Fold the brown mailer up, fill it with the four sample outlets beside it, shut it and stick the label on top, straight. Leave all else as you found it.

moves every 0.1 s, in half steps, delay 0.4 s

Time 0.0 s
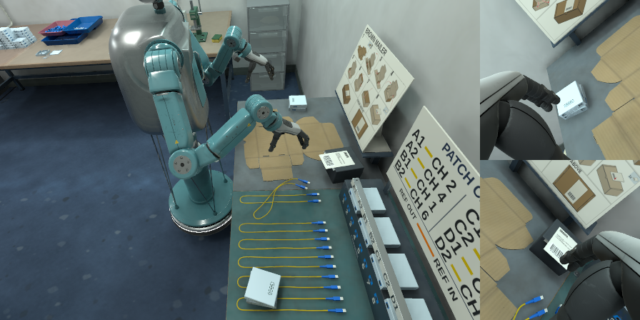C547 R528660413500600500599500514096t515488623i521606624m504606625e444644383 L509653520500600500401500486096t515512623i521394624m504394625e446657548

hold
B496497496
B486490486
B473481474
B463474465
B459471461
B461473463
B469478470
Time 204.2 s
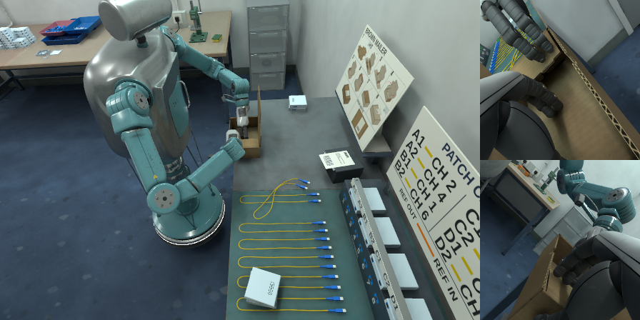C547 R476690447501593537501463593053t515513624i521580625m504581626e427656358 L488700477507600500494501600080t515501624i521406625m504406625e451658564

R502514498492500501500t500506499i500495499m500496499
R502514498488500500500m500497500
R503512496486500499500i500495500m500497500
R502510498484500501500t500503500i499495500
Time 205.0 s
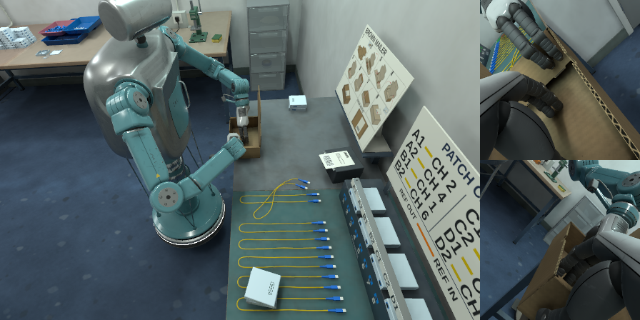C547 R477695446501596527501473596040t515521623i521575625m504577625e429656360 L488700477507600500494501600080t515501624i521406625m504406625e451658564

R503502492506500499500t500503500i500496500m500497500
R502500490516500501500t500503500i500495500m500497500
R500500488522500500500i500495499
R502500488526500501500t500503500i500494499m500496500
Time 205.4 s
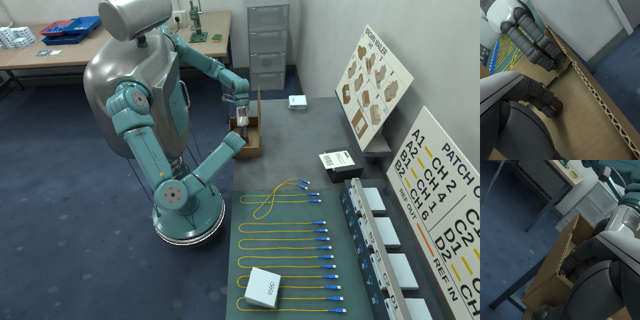C547 R477696445501599515501485599034t516524624i521573625m504574625e432655361 L488700477507600500494501600080t515501624i521406625m504406625e451659564

R502500488524500500500t500504499i500493498m500496499
R502500490522500500500t500505499i500493499m500496499
R501500492516500499500t500506499i500492499m500496499
R503500496508500499500t500505499i500492499m500496499
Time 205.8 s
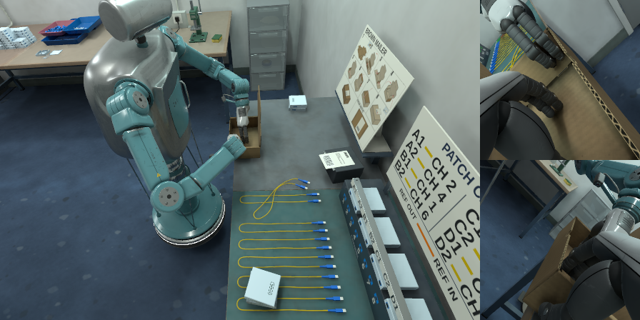C547 R476696444501597524501476597029t516527624i521571626m504572625e429655359 L488700477507600500494501600080t515501624i521406625m504406625e451659564

Rt500506499i500491498m500496499
R502500498t500507498i500491498m500495499
Rt500509498i499491498
R502500500t501510497i499490497m500495499 L502500500500500500500
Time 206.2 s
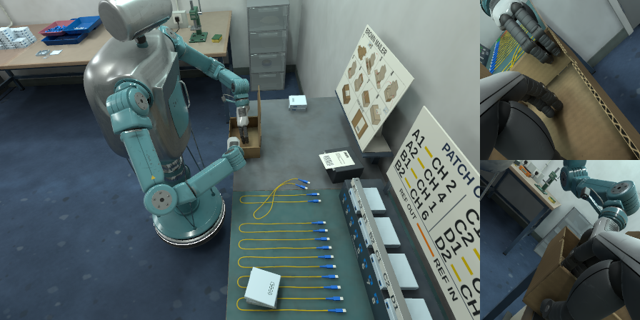C547 R476696443501592539500461592022t516532623i521568625m504569625e424656358 L488700477507600500494501600080t515501624i521406625m504406625e451659564

Rt501511497i499489497
Rt501512496i500488497m500494499
Rt501514496
Rt501515495i499487496m501494498
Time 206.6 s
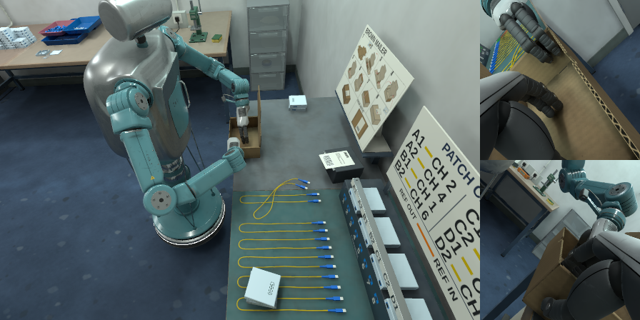C547 R477696443501592540500460592018t516533623i521566625m504567625e424656358 L488700477507600500494501600080t515501624i521406625m504406625e451658564

Rt501517494i499486496m501494498 L500502500
R500502498t502518494m500493498 L500508502
R501502496502500502500t502519493i500485495m500493498 L499516504502500500500
L499518506
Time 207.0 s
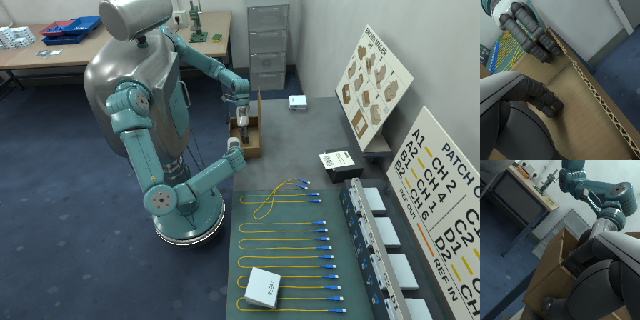C547 R477696443501592540500460592017t516533623i521565625m504565625e424656358 L488700477507600500494501600078t515500624i521406625m504406625e451658564

Rt502520492i499483494m501492497
hold
Rt502522492i499482494m500491497
Rt502523491i499481493
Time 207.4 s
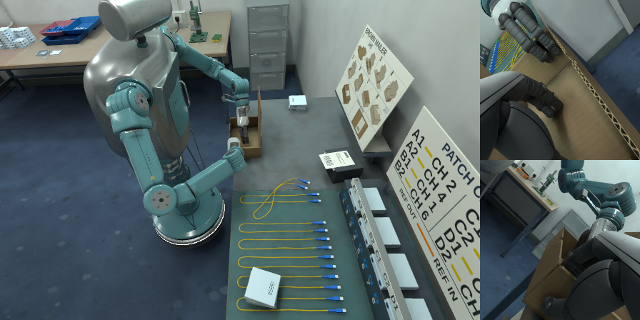C547 R477696443500591541501459591016t516534623i522565626m504565625e424656358 L488700477508600500494501600078t515500624i521406625m504406625e451658564

L499518504
Rt503524489i498480492m500490496
R500502498504498501500
R501500496510498500500
R503500494514500501500
R503500494514502501500
R503500494514502501500
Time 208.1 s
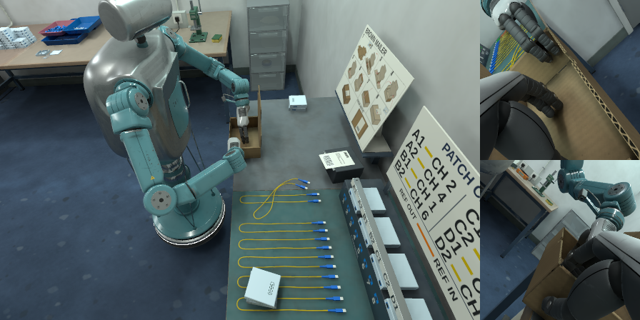C547 R477696443500591542500458591015t515535623i520565625m504565625e424657358 L488700477508600500494501600078t515500624i521406625m504406625e451658564

R503498494516500499500
R503498496512500500500t503522491i500479492m501489495
hold
hold
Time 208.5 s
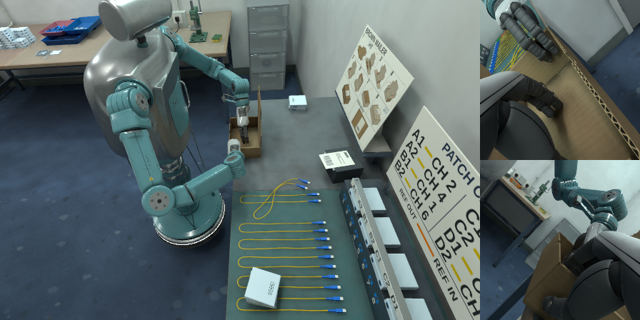C547 R477696442500587549501451587015t515535622i520565626m503566626e422658359 L488700477508600500494501600078t515500624i521406625m504406625e451658564

R502496502486500499500
R501498506472500499500
R501500508465500500500
R501502508463500501500
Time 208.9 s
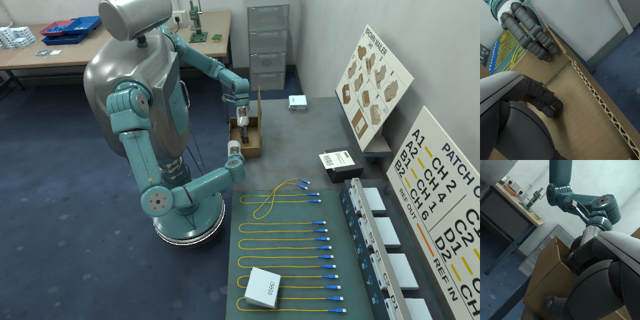C547 R477696442500584554501446584015t515536622i520566626m504566626e420659360 L488700477508600500494501600078t515500624i521406625m504406625e451658564

R501504508463500501500
R501506506464500499500
R501508504467500500500t503526489i500483494m500493498
R502510502473500501500
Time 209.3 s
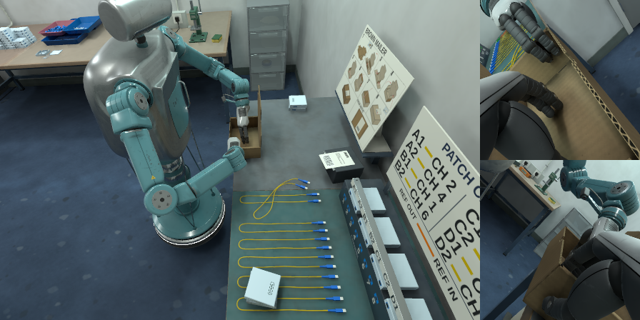C547 R477696443500595532500468595015t515534623i520564625m504564624e427655358 L488700477508600500494501600078t515500624i521406625m504406625e451658564

R502510500484500501500
R502510498492500501500
hold
hold
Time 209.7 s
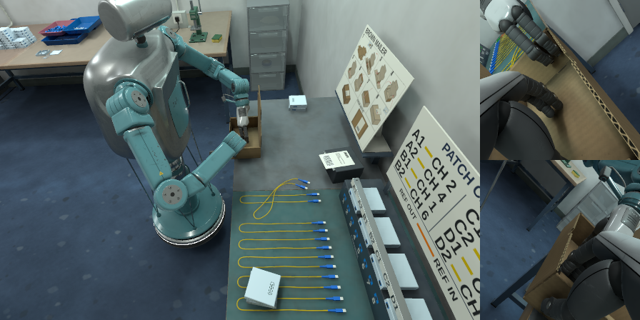C547 R477695444500599511500489599015t516533624i521562624m504563623e434654360 L488700477508600500494501600078t515500624i521406625m504406625e451658564

R501506496502500500500
R501500494506500501500
R501498494516500501500
R499496492526500501500
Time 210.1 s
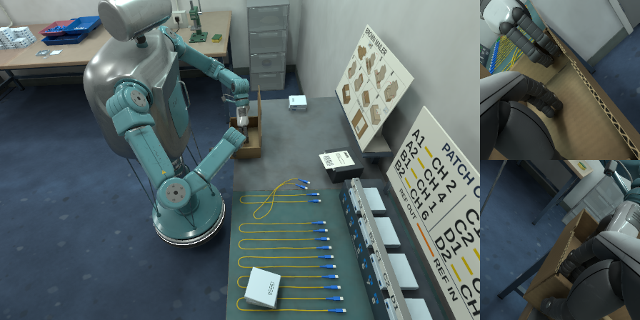C547 R477695444500600508501492600015t516532624i521562624m504563623e435654361 L488700477508600500494501600078t515500624i521406625m504406625e451658564

R499496492533500500500
R501496492533500500500
R501494492533500500500
R501494494533500500500
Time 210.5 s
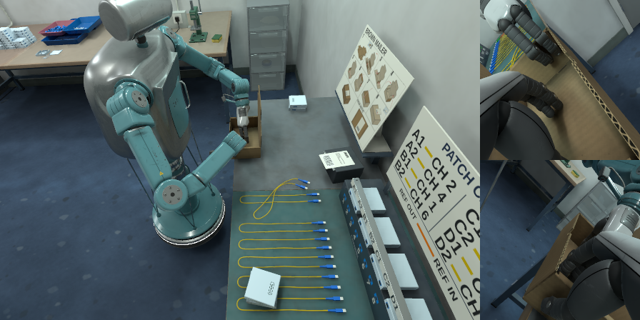C547 R477695443500599517501483599014t516533623i521563625m504563624e433654359 L488700477508600500494501600078t515500624i521406625m504406625e451658564

R503494496522500500500t503525489i499480493m501490497
hold
hold
hold
